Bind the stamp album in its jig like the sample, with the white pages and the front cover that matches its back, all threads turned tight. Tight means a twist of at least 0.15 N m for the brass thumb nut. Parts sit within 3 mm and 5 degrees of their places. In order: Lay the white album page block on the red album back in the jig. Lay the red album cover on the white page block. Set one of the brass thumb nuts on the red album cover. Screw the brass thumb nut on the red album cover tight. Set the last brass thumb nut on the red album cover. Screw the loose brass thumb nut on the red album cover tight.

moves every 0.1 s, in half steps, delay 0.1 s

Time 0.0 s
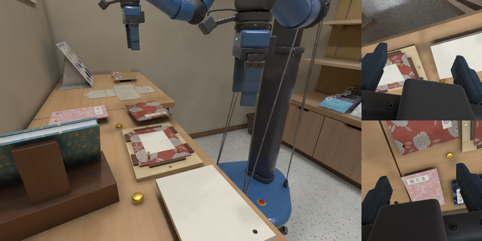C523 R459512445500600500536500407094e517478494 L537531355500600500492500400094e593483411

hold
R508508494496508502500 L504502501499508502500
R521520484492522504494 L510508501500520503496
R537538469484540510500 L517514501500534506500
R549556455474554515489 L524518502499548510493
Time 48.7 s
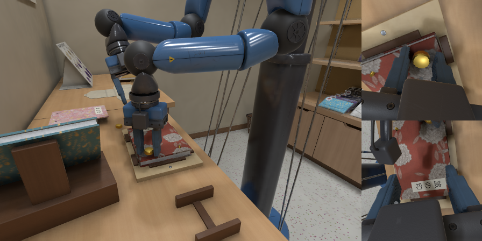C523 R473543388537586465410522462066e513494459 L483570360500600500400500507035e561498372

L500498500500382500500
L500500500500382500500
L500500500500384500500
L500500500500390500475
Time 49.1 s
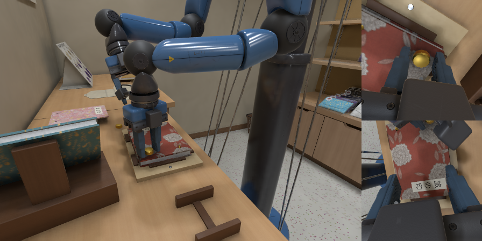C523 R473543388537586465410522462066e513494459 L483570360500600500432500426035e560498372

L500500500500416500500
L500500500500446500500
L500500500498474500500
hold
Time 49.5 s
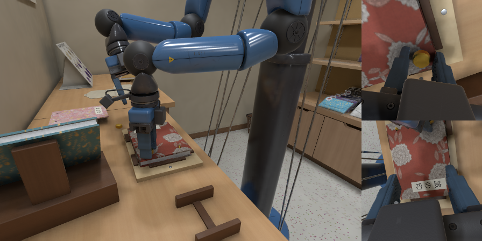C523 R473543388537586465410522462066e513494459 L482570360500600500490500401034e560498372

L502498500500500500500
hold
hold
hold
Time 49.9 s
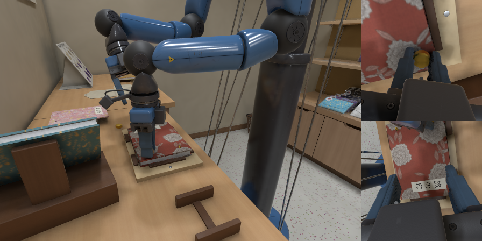C523 R473543388537586465410522462066e513494459 L482570360500600500493500400024e560498372

hold
L500498500500538500500
L500500500500578500500
L500498500500600500500
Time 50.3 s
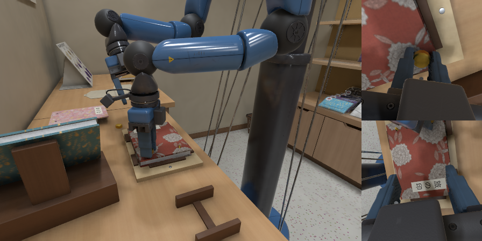C523 R473543388537586465410522462066e513494459 L482570360500600500473500404024e560498372

L500498500500610500500
L500498500500612500500
L500498500502614500500
L500500500502616500500
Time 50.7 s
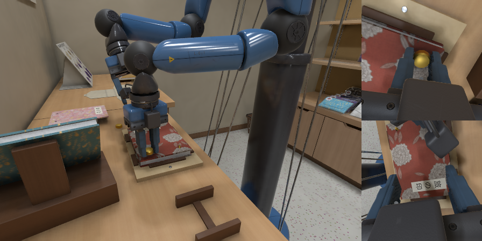C523 R473543388537586465410522462066e513494459 L483570360500600500411500454024e561498372

L500500500500614500500
L500498500500614500500
L500498500500616500500
L500500500500614500500
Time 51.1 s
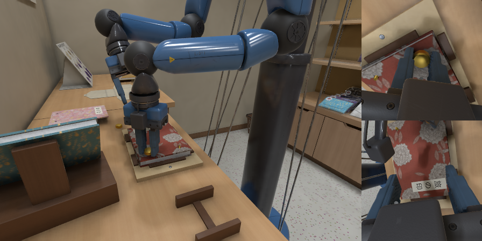C523 R473543388537586465410522462066e513494459 L483570360500600500408500539024e561498372

L500500500500614500500
L500498500500616500500
L500498500500616500500
L500500500500614500500
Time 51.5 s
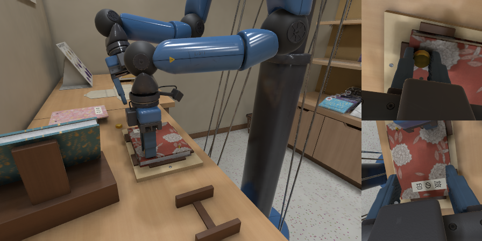C523 R473543388537586465410522462066e513494459 L483570360500600500471500596024e561498372

L500498500500614500500
L500498500500616500500
L500500500500616500500
L500498502500614500500
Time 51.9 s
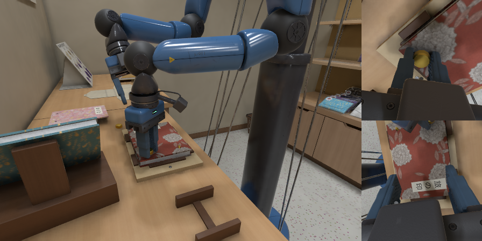C523 R473543388537586465410522462066e513494459 L483570360500600500555500583024e561498372

L500498502500614500500
L500500500500614500500
L500500500500614500500
L502498500500616500500
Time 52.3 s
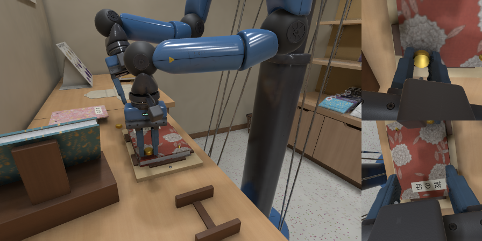C523 R473543388537586465410522462066e513494459 L482570360500600500599500512024e560498372

L502498500500616500500
L500500500500614500500
L500498500500612500500
L502498500500594500500
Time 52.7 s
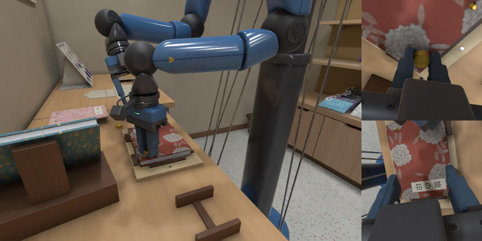C523 R473543388537586465410522462066e513494459 L482570360500600500573500431024e561498372

L502498500500568500511
L502500500500536500500
L502498500500504500500
L502498500500462500500
